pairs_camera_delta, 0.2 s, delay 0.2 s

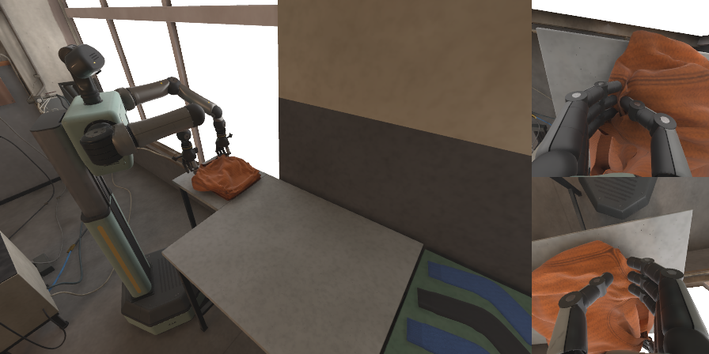R -430 -39 1477, 4 81 58, -70 -40 60, 20, tips 0 -20 145, 23 18 147, 0 18 147, -23 18 147. L -271 -137 1664, 5 80 59, 80 32 -50, 1, tips 0 8 142, 23 -7 145, 0 -11 145, -23 -12 145. Base. Camera 924, -4 -81 -59

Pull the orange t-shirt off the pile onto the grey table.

R: position x=+3 y=-5 z=+2 rotation rx=+0.4 ry=-0.6 rz=-0.5 grip=+35 thumb thumb_x=+0 thumb_y=-19 thumb_z=+0 index index_x=+0 index_y=+18 index_z=+0 middle middle_x=+0 middle_y=+18 middle_z=+0 ring ring_x=+0 ring_y=+18 ring_z=+0 | L: position x=+0 y=+0 z=+0 grip=-1 thumb thumb_x=+0 thumb_y=-2 thumb_z=-1 index index_x=+0 index_y=+0 index_z=+0 middle middle_x=+0 middle_y=+3 middle_z=-1 ring ring_x=+0 ring_y=+1 ring_z=+0 | base forward=+0 left=+0 turn_left=+0.0
